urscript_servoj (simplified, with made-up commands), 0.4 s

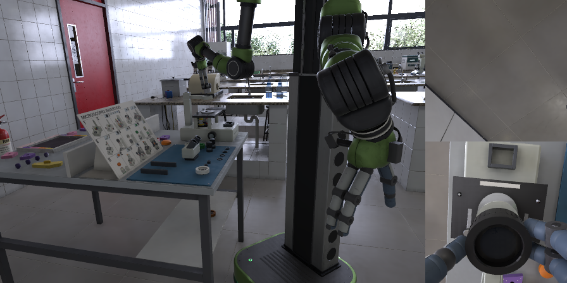R joints 78 3 115 -33 -92 -146, 90 -630 309, -13 9 -99, 57 82 0, 46, tips 0 -31 144, 12 32 147, -12 32 146. L joints 41 33 50 -27 -113 -45, 443 593 176, 0 0 -100, -100 0 0, 126, tips 0 75 145, 12 -74 147, -12 -74 147. Torso joints 819. Base. Camera 889 856 438, -47 -84 -27, -87 50 -4
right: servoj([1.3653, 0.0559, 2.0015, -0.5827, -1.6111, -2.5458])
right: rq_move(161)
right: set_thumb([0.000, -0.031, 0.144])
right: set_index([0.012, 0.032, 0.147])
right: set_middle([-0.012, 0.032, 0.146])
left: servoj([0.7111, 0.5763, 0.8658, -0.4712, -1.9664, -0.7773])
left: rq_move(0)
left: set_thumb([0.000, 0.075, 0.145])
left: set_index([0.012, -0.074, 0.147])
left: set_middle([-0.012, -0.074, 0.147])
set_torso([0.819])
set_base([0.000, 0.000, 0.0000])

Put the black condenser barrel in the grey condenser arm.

right: servoj([1.3716, 0.0507, 1.9721, -0.5719, -1.5878, -2.5329])
right: rq_move(191)
right: set_thumb([0.000, -0.006, 0.136])
right: set_index([0.012, 0.009, 0.140])
right: set_middle([-0.012, 0.009, 0.140])
left: servoj([0.7113, 0.5768, 0.8647, -0.4710, -1.9658, -0.7772])
set_base([0.000, 0.000, 0.0001])
